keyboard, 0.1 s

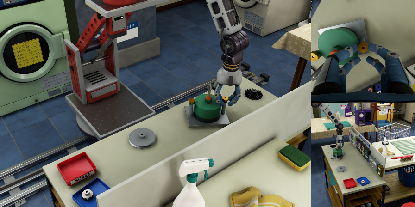R 280 813 1074, 0 100 0, 100 0 -8, 23, tips 18 -19 147, 18 20 147, -18 15 147, -18 -15 147. Base. Camera 911, 0 61 79, 100 0 0

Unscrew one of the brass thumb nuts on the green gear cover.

> d4 q12 x17 thumb 0 6 -2 index 0 -9 -4 middle 0 -8 -3 ring 0 7 -3
